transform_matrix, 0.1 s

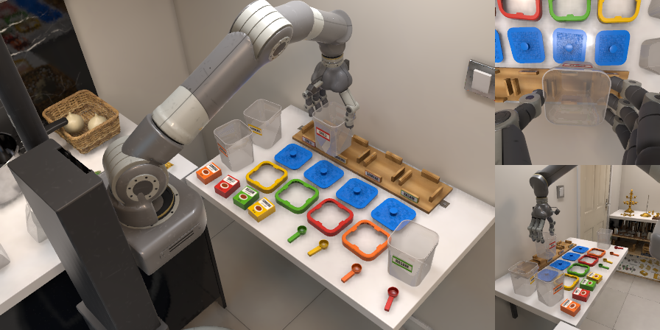R 710 -4 187, 0 0 -100, 4 100 0, 95, tips 0 -63 176, 30 56 178, 0 56 178, -30 56 178. Camera -301 -829 1193, 46 58 -67, 71 -70 -11
matrix: -0.999 0.039 -0.005 0.710 0.039 0.999 -0.001 -0.004 0.005 -0.001 -1.000 0.187; gripper: 0.095; thumb: 0.000 -0.063 0.176; index: 0.030 0.056 0.178; middle: 0.000 0.056 0.178; ring: -0.030 0.056 0.178

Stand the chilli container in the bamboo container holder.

matrix: -1.000 0.022 0.003 0.740 0.022 1.000 0.003 0.052 -0.003 0.003 -1.000 0.186; gripper: 0.081; thumb: 0.000 -0.053 0.177; index: 0.030 0.050 0.178; middle: 0.000 0.050 0.178; ring: -0.030 0.050 0.178
